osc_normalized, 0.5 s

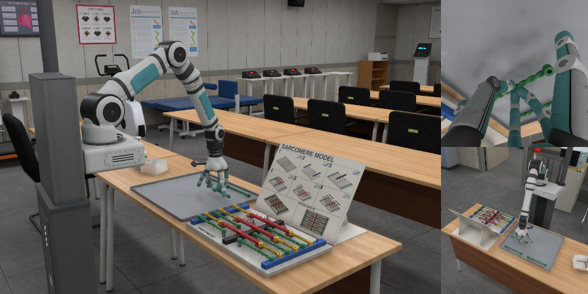R 578 123 764, 1 -5 -100, 100 8 0, 6, tips 0 -10 145, 99 -32 140, 6 10 145, -5 9 146, -99 -32 140. Base. Camera -332 -1441 1404, 50 83 -24, 86 -51 -1

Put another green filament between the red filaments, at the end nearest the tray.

[-0.146, -0.582, 0.233, 0.000, 0.000, 0.000, 0.78, 0.000, 0.000, 0.000, -0.041, 0.010, 0.018, 0.000, 0.000, 0.000, -0.009, -0.011, -0.001, 0.045, 0.015, 0.022, 0.000, 0.000, 0.000]
